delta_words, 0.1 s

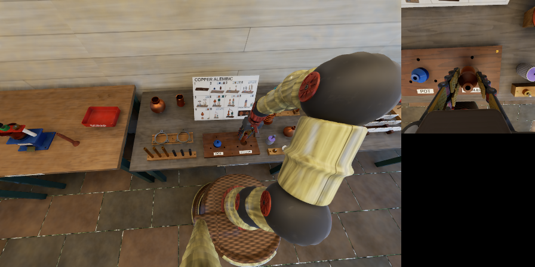R 270 776 397, -2 100 1, 100 2 7, 41. Base. Camera 872, 0 88 47, 100 0 0

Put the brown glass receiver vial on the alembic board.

R right 17 down 14 near 7 tipright 1 close 3 B500500500
